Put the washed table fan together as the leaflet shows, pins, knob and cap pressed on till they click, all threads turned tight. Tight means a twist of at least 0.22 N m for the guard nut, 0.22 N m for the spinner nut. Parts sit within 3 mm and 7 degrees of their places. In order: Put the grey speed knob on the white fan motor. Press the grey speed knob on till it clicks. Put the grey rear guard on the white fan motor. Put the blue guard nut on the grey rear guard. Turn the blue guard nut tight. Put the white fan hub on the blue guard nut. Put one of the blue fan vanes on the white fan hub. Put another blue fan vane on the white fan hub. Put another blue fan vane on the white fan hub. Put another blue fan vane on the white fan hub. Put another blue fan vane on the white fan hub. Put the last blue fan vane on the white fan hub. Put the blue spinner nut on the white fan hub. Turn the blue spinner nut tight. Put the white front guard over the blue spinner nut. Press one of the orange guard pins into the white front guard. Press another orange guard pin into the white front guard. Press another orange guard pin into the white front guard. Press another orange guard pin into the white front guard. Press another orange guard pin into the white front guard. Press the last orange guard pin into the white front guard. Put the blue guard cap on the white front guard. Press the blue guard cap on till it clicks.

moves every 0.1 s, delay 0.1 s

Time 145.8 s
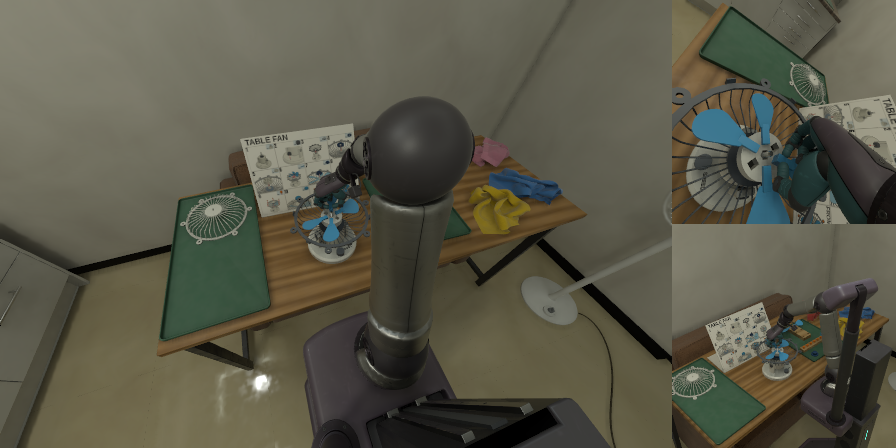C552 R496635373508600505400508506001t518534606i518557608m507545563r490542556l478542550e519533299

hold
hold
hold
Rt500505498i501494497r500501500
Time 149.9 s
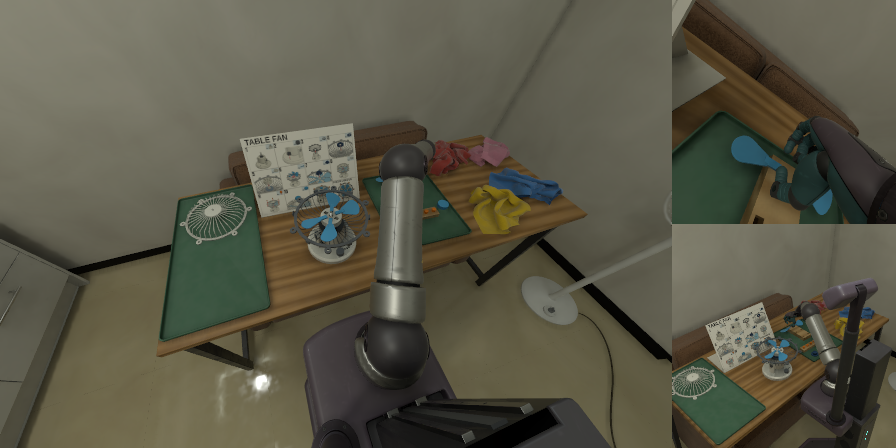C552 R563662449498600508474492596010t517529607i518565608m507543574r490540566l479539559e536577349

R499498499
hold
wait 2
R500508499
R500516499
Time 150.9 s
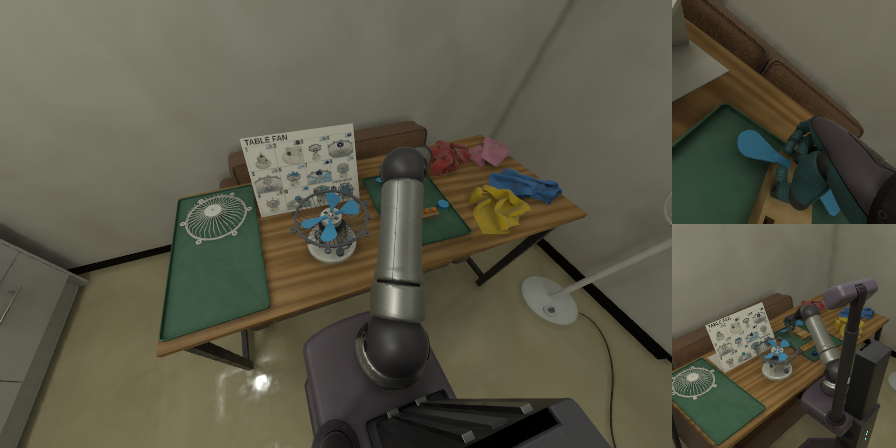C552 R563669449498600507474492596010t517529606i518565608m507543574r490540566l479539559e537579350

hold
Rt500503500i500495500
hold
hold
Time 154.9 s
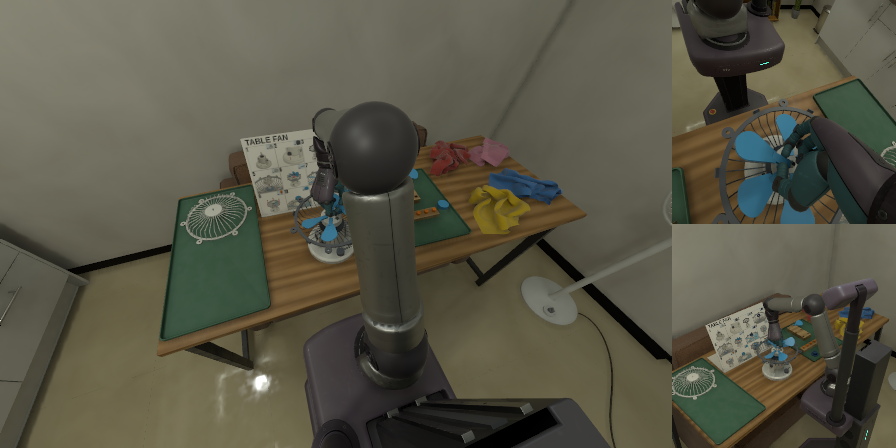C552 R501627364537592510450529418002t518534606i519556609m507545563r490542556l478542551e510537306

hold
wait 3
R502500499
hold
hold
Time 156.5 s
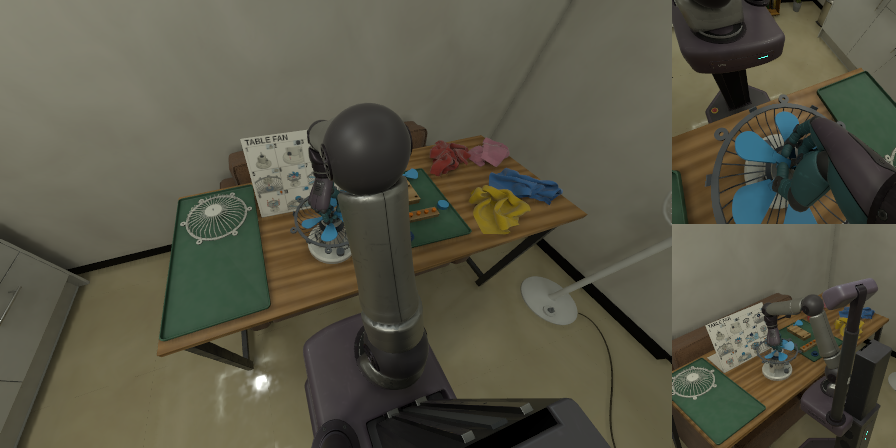C552 R501632363541590510449532420002t518534606i519556609m507545563r490542556l478542551e508537306

R498502499
R497502499
R497502499
R498502500499500503500
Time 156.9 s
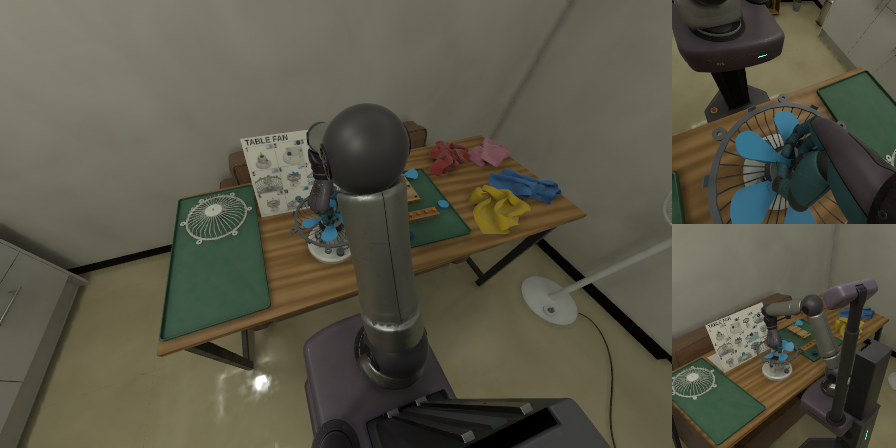C552 R500633363541590510449532420002t518534606i519557608m507545563r490542556l478542551e508537307

R500502500498500508500
R504503501497500513500
R507504501497500518500
R509506501496500521500
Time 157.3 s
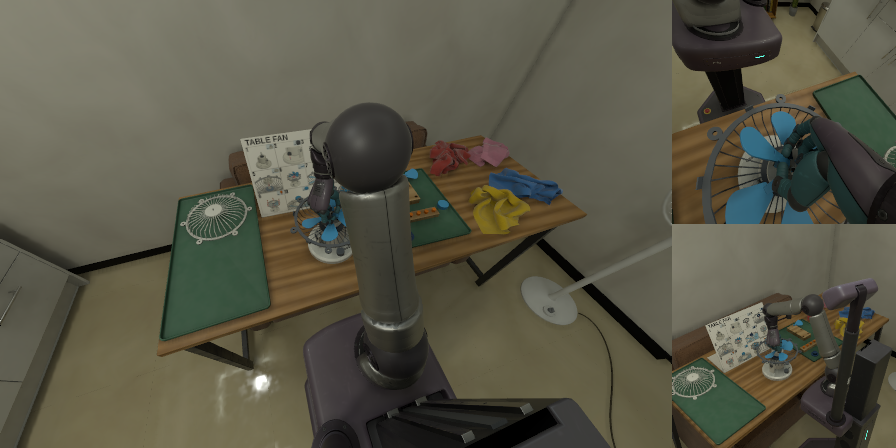C552 R499634363535593508447527420001t518534606i520556608m507545563r490542556l478542551e509538307

R508507501496500521500
R506509501496500518500
R503508501498500512500
hold
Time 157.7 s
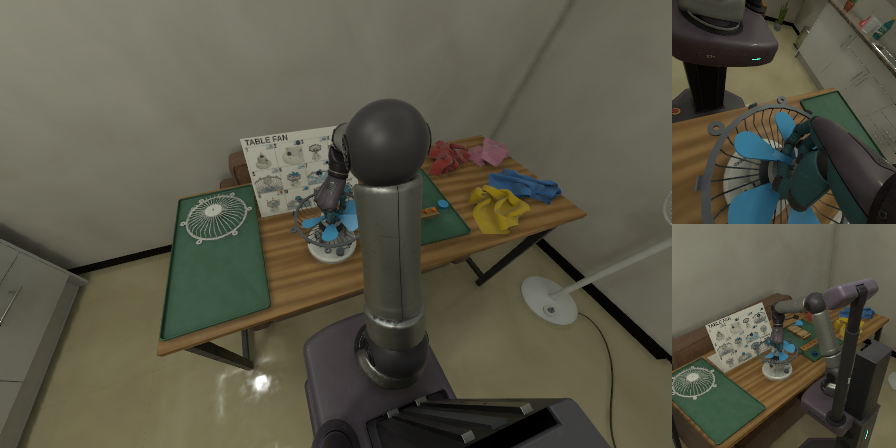C552 R500635363512599504442510419001t518535605i520556608m507545563r490542556l478542551e515538310

hold
R501504500
hold
R501503500
R501496500
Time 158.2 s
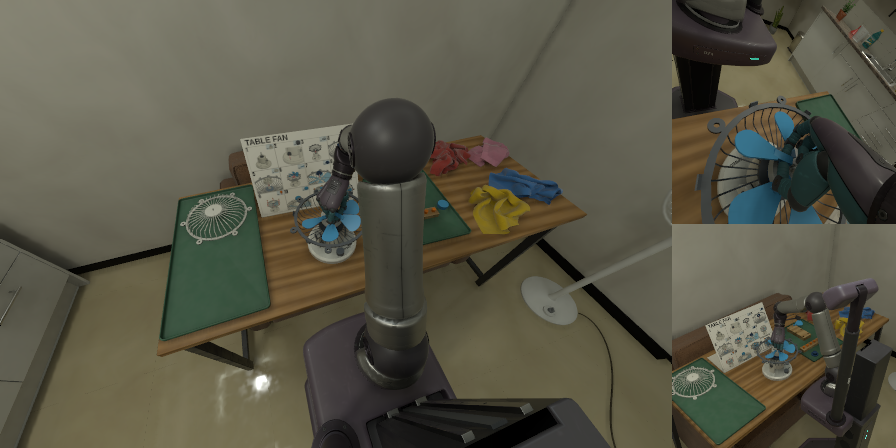C552 R501636363507600504442507419001t518535605i520556607m507545563r490542556l478542551e516538311

R501487500
R501481500e498497493
R501478499
R501484498
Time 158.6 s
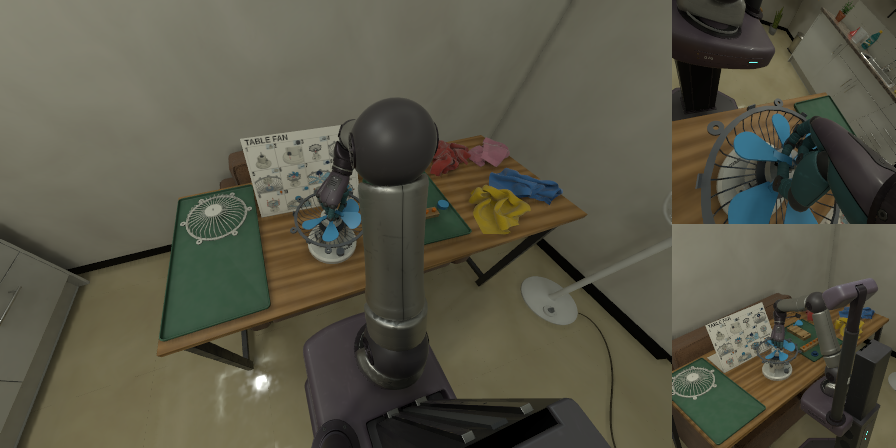C552 R501631363507600503442507419001t518535606i520556608m507545563r490542556l478542551e516537309

hold
R501498499499500500500
hold
Rt502507497r500501500
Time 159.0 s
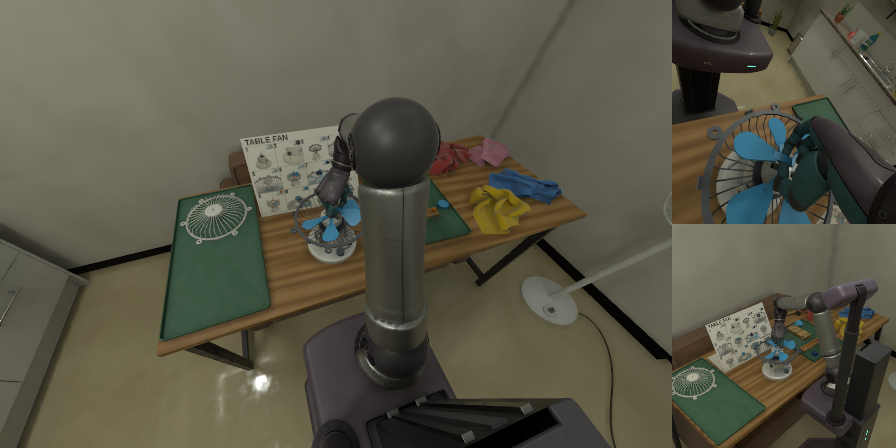C552 R501628363507600503442506419001t518535606i520556608m507545563r490542556l478542551e516536308

R500499499500500499500
R500493499500500498500
R500488500499501495500
R500490500497503490500
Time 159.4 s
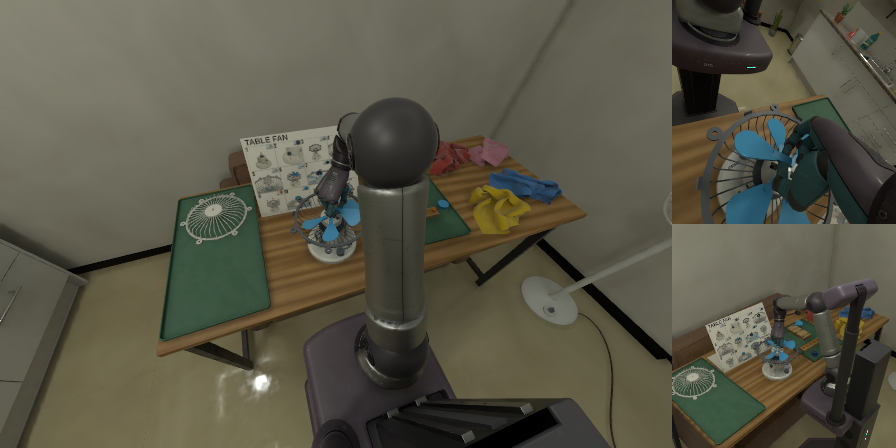C552 R501627363508600503442507419001t518535606i520556608m507545563r490543556l478542551e516536308

R499497500495504485500
R498504500494505483500
R498507500494505483500
R499508499495505485500
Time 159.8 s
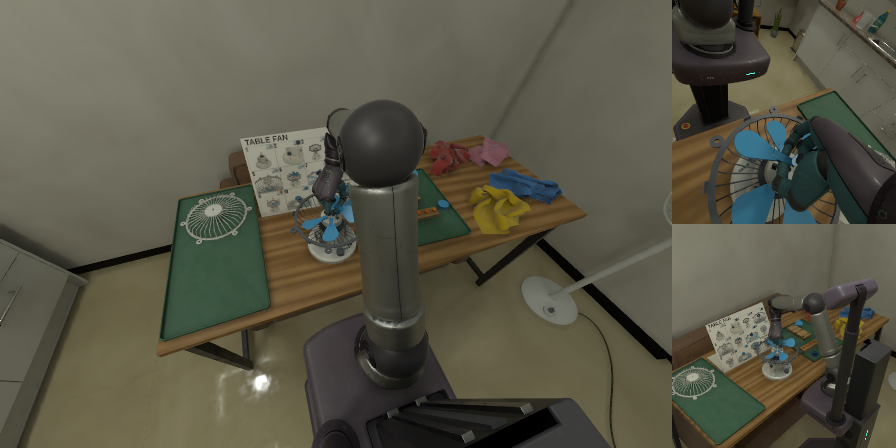C552 R501627363527596495439513422001t518534606i520556608m507545563r490543556l478542551e512539310

R499507499496504488500
R500504499497502493500
hold
hold
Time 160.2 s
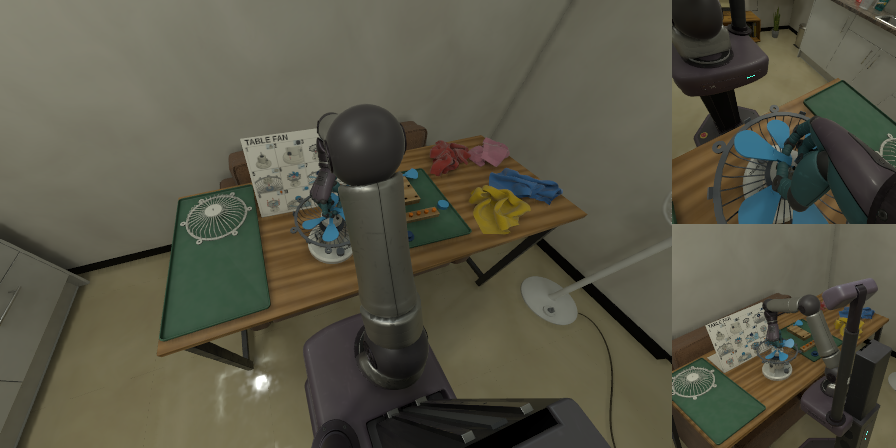C552 R501628362537592490438516423001t518534606i520556608m507545563r490543556l478542551e509540313

R501500499
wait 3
R501504499500496500500
R501508499500492500500
R501511499
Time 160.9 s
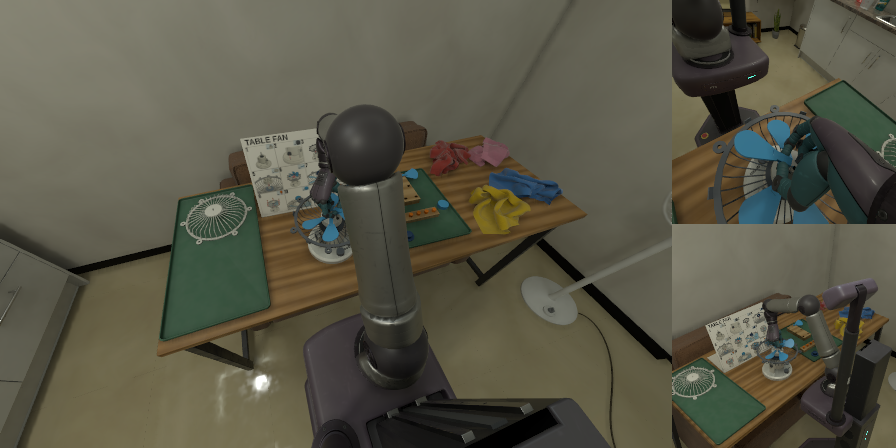C552 R501629362537592490439516422001t518534606i520556608m507545563r490543556l478542551e509541313

R500510499500496500500
R501509499
R501508499
R501506499
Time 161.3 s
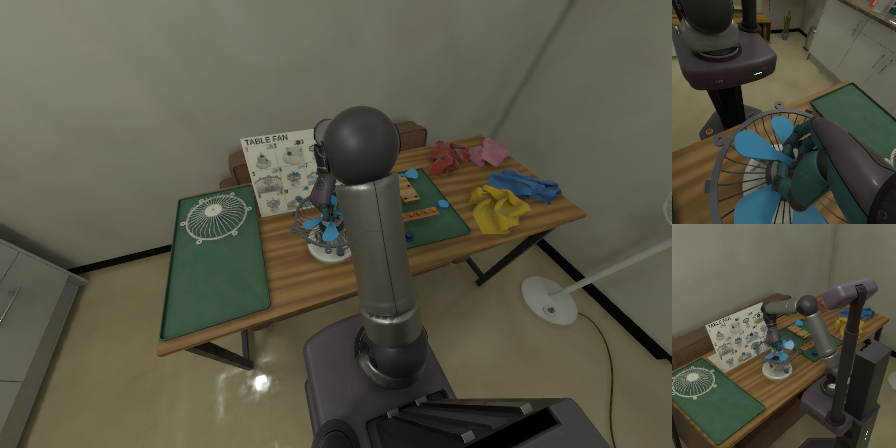C552 R501633362538592492444516419001t518534606i520556608m507545563r490543556l478542551e508542314

R500503499
R499501499
R498501499
R497501499500500501500
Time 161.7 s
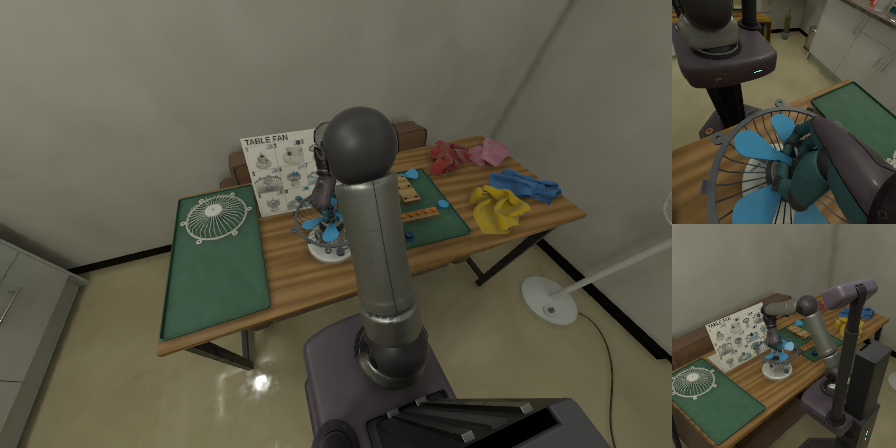C552 R500634362538592492444516419001t518534606i520556608m507545563r490543556l478542551e507542315

R498501499499500503500
R500501500498500508500
R504501500497500513500
R506503501496500519500
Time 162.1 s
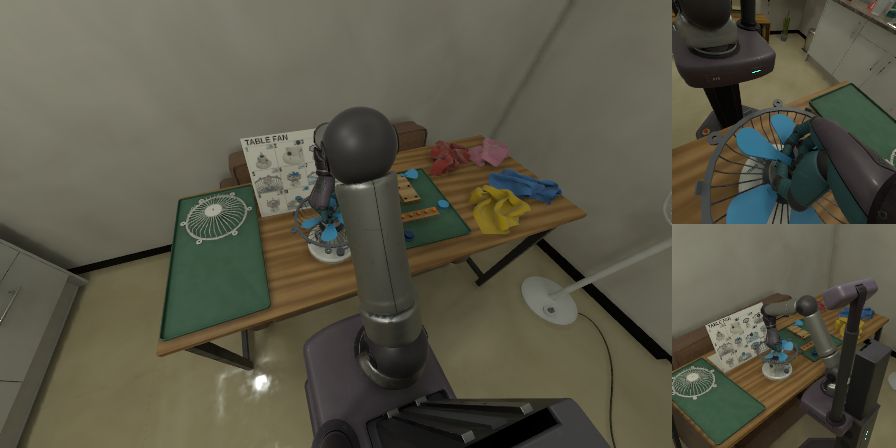C552 R499635362535593491444514418001t519534606i520556608m507545563r490543556l478542551e508542316

R507504501495500521500
R506505501496502520500
R505504500496503517500
R504504500498503511500e506503507
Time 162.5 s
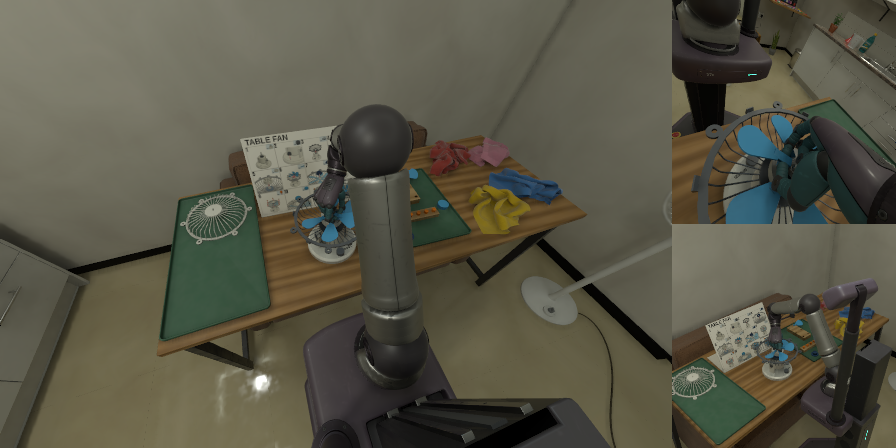C552 R500636363513598486442496418001t519534606i520556608m507545563r490543556l478542551e514543319

hold
hold
hold
R501500499
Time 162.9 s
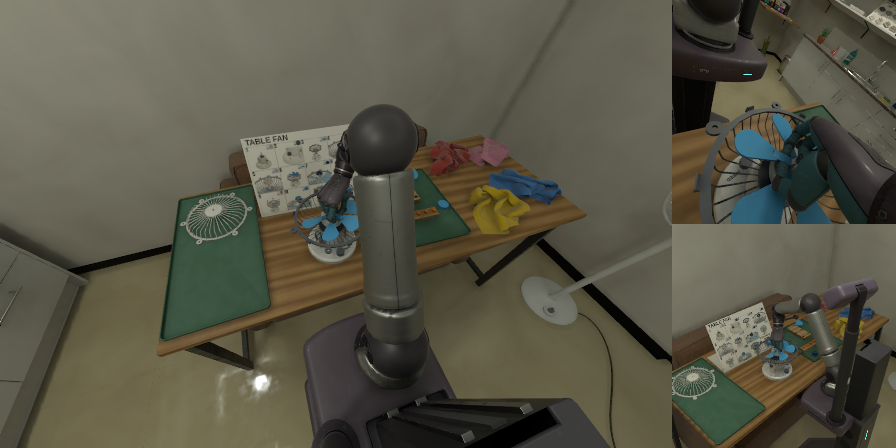C552 R500637363503599485441489420001t519535606i520556608m507545563r490543556l478542551e515544320

hold
hold
hold
R501499499500500500500
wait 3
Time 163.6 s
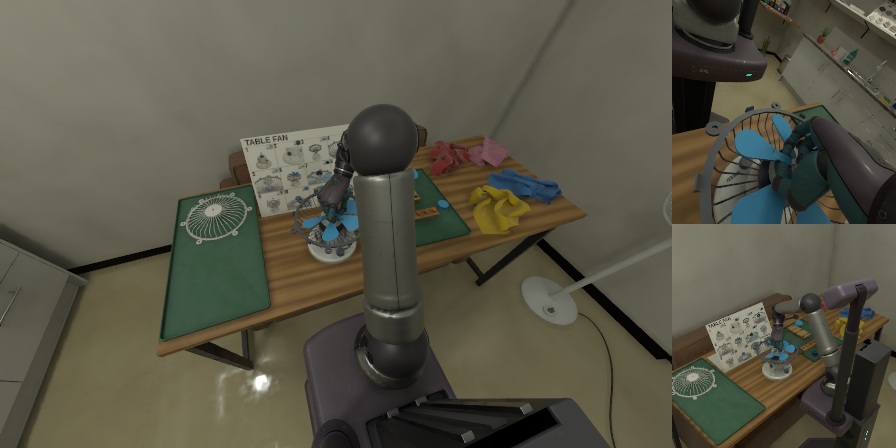C552 R500636362503599485441489420001t519535606i520556608m507545563r490543556l478542551e515544320

Ri501493496
Rt500503498i500497498
Rt500499500i499500500
Rt500497500i500502500
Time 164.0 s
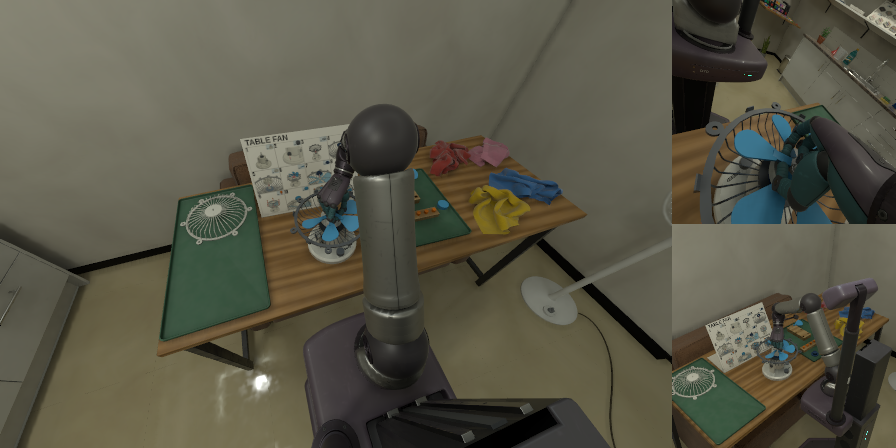C552 R500636362503599485441489420002t518534606i519557608m507545563r490543556l478542551e515544320

Rt500495501i500504500
hold
Rt500497500
hold
